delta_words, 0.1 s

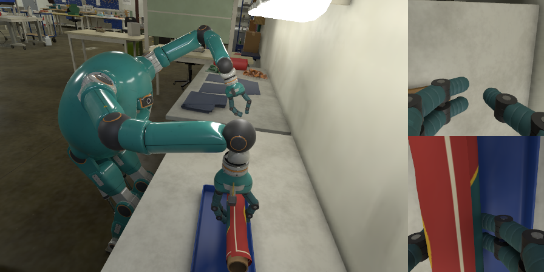R 103 462 433, 4 100 -1, -99 4 10, 38, tips 0 -47 145, 12 9 147, -12 8 148. L 223 413 1037, 48 87 -14, 84 -50 -23, 14, tips 0 16 146, 12 -15 147, -12 -15 147. Base. Camera 554, 4 47 88, 100 -8 0

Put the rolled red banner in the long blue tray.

R left 2 down 4 close 15t500520498i500487494m500485493 L right 0t500500500i500500500m500500500 B500500500
